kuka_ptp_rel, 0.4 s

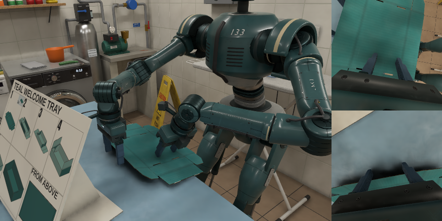R joints 68 4 -63 58 -123 97 46, 563 -33 19, 2 0 -100, -1 -100 0, 80. L joints 58 42 -72 111 -104 64 -30, 421 53 17, 8 -51 -85, -99 1 -11, 50. Torso joints 391. Base. Camera 829 644 477, -52 -75 -41, -81 59 -4

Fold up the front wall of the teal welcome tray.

R: PTP_REL {A1 -0.80, A2 2.73, A3 0.60, A4 8.99, A5 1.08, A6 3.96, A7 4.91}
R: GRIP(80.2)
L: PTP_REL {A1 0.69, A2 -1.31, A3 0.62, A4 -3.75, A5 5.73, A6 2.55, A7 -2.15}
L: GRIP(50.4)
